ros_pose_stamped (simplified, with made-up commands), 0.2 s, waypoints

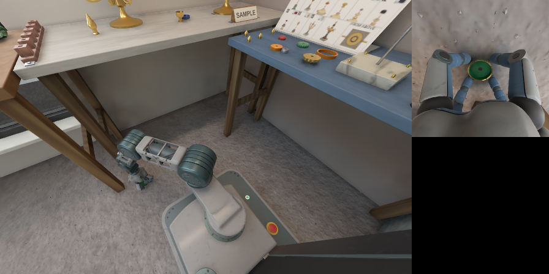R 563 270 19, -1 0 -100, 42 91 0, 63, tips 0 -41 157, 41 0 157, 0 41 157, -41 0 158. Base. Head -33 51. Camera 4 122 979, 53 -34 -77, -54 -84 0
pose: {position: {x: 0.5635, y: 0.2699, z: 0.0192}, orientation: {x: -0.215, y: -0.977, z: 0.000, w: 0.003}}
gripper: {position: 0.0627}
thumb: {thumb_x: 0.0000, thumb_y: -0.0405, thumb_z: 0.1573}
index: {index_x: 0.0408, index_y: 0.0000, index_z: 0.1575}
middle: {middle_x: 0.0000, middle_y: 0.0412, middle_z: 0.1574}
ring: {ring_x: -0.0407, ring_y: 0.0000, ring_z: 0.1576}
base: {forward: 0.0000, left: 0.0000, turn_left: 0.000}
head: {pan: -0.573, tilt: 0.885}

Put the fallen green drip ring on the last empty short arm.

pose: {position: {x: 0.5634, y: 0.2698, z: 0.0192}, orientation: {x: -0.211, y: -0.977, z: 0.001, w: -0.001}}
gripper: {position: 0.0539}
thumb: {thumb_x: 0.0000, thumb_y: -0.0381, thumb_z: 0.1573}
index: {index_x: 0.0386, index_y: 0.0000, index_z: 0.1583}
middle: {middle_x: 0.0000, middle_y: 0.0372, middle_z: 0.1564}
ring: {ring_x: -0.0378, ring_y: 0.0000, ring_z: 0.1574}
base: {forward: 0.0003, left: 0.0000, turn_left: 0.000}
head: {pan: -0.559, tilt: 0.885}
